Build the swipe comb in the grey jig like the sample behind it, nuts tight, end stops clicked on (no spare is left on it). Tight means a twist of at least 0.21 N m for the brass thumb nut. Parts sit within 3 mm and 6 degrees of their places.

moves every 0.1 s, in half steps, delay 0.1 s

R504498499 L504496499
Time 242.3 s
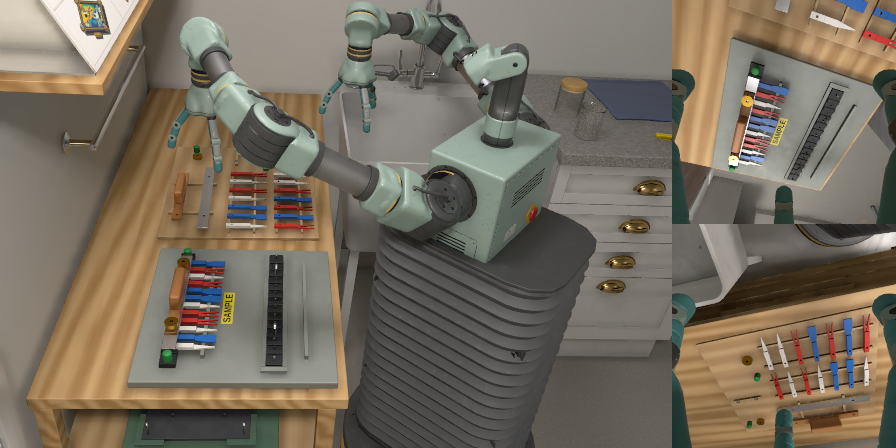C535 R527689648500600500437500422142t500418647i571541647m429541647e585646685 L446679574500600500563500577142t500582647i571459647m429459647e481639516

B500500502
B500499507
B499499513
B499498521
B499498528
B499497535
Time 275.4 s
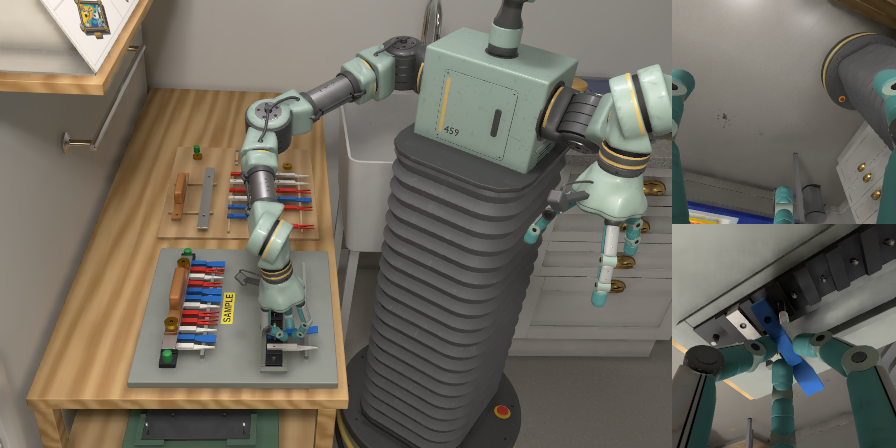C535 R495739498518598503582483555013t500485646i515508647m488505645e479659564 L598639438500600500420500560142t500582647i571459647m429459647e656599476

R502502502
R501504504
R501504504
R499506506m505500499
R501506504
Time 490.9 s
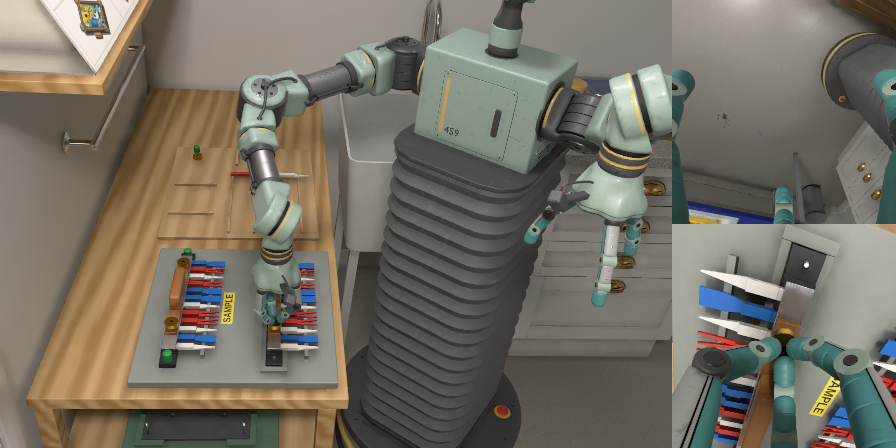C535 R487732502500600500400500506006t500489647i510506647m491506647e475647568 L599639438500600500420500560142t500582647i571459647m429459647e655599476

R501498504500340500500
R500498502500382500500
R500498502500430500500
hold
hold
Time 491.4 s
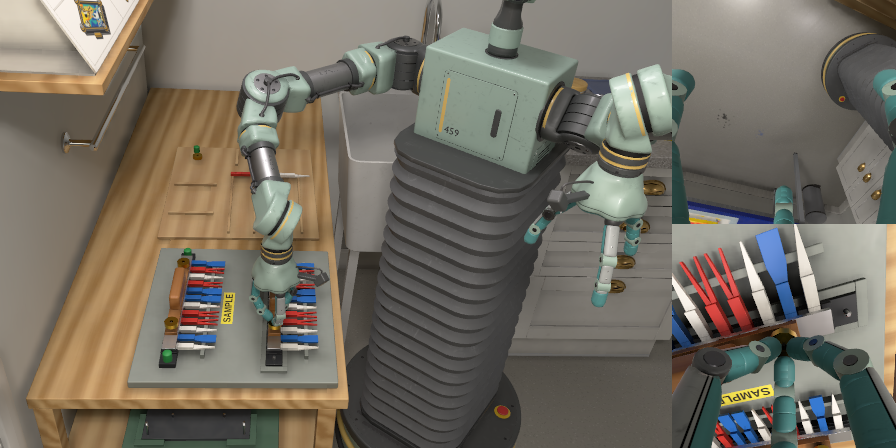C535 R487732502500600500434500425006t500489647i510506647m491506647e476644567 L599639438500600500420500560142t500582647i571459647m429459647e655599476

hold
hold
R501504504
R501510504500506500500
R501510504500544500500e502524500
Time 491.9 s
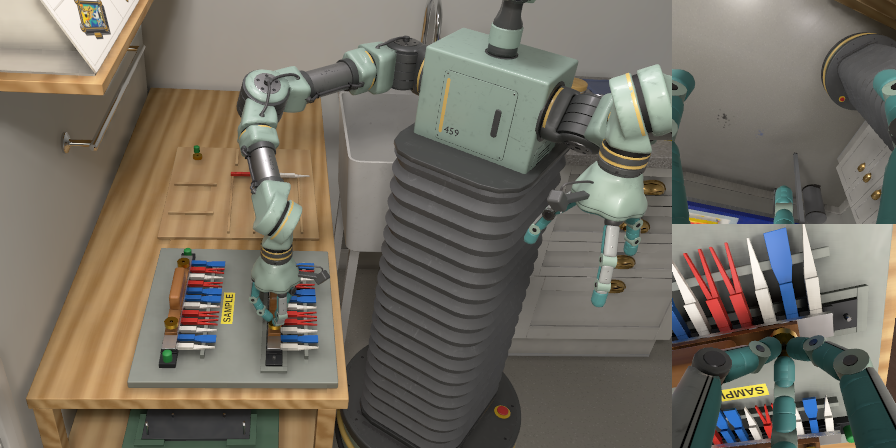C535 R487732502500600500437500422006t500489647i510506647m491506647e476644566 L599639438500600500420500560142t500582647i571459647m429459647e655599476

R499506504500588500500
R499506504500626500500
R499506504500646500500
R501506504500654500500
R501506504500656500500m499499500
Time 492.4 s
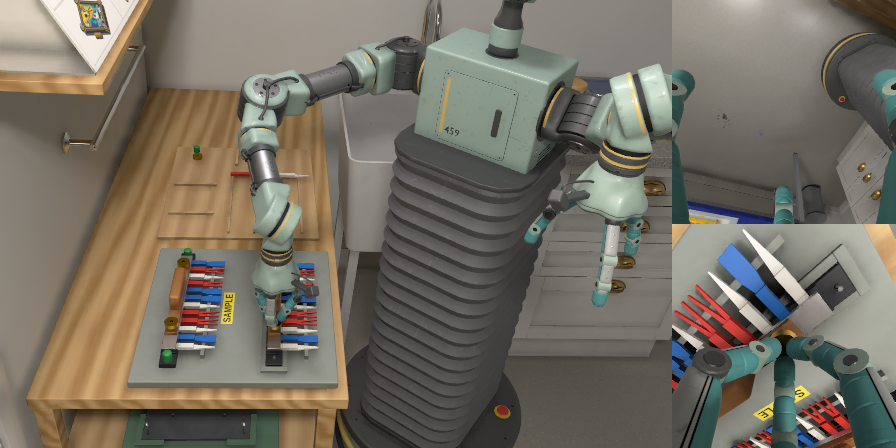C535 R487733503500600500404500472006t500489647i510505647m491506647e476647567 L599639438500600500420500560142t500582647i571459647m429459647e655599476

R501506504498656500500t500501500
R499506504498656500500
R499506504500656500500
R499506504500656500500
R499506504500658500500
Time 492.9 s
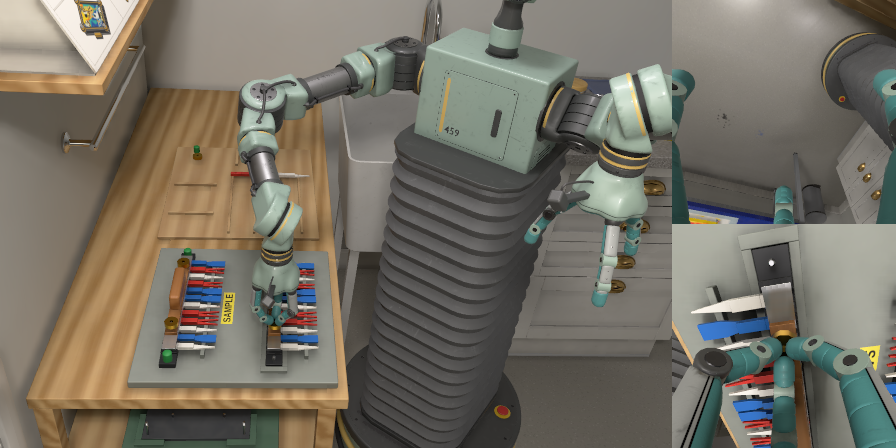C535 R487733502500600500425500566005t500490646i509505646m491506646e475650569 L599639438500600500420500560142t500582647i571459647m429459647e655599476

R499506504500658500500t500499500
R499506504500658500500
R499506504500656500500
R501504504500656500500
R501504504500656500500
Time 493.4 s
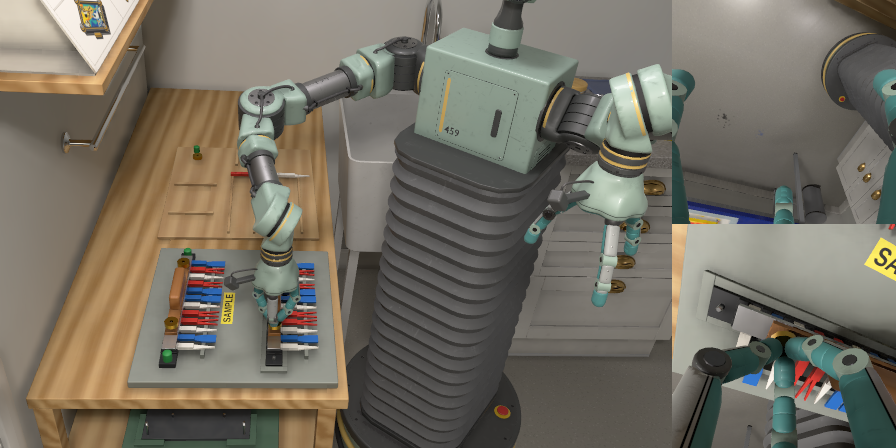C535 R487733502500600500517500599005t500489646i509505646m491506646e475654570 L599639438500600500420500560142t500582647i571459647m429459647e655599476

R501504504500658500500i501502501
R501506504500658500500t500499501e507542505
R501506504500656500500
R501506504500656500500
R501506504500656500500t500498501
